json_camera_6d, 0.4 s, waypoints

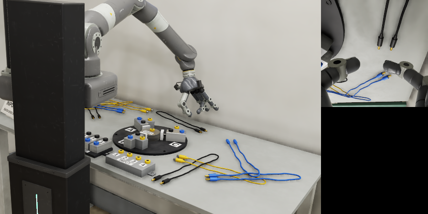R 162 32 1774, 16 99 4, 75 -15 65, 38, tips 0 -37 161, 30 119 162, 0 25 160, -30 119 162. Base. Camera 636, 6 -95 -30
{"arm": {"position": [0.162, 0.032, 1.774], "rotation": [-0.644, 0.074, 0.761, 0.748, -0.147, 0.647], "gripper": 0.038, "thumb": [0.000, -0.037, 0.161], "index": [0.030, 0.119, 0.162], "middle": [0.000, 0.025, 0.160], "ring": [-0.030, 0.119, 0.162]}, "base": [0.000, 0.000, 0.000]}

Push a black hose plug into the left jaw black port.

{"arm": {"position": [0.168, 0.057, 1.791], "rotation": [-0.598, 0.051, 0.800, 0.785, -0.166, 0.598], "gripper": 0.028, "thumb": [0.000, -0.027, 0.158], "index": [0.030, 0.124, 0.157], "middle": [0.000, 0.024, 0.160], "ring": [-0.030, 0.124, 0.157]}, "base": [0.000, 0.000, 0.000]}
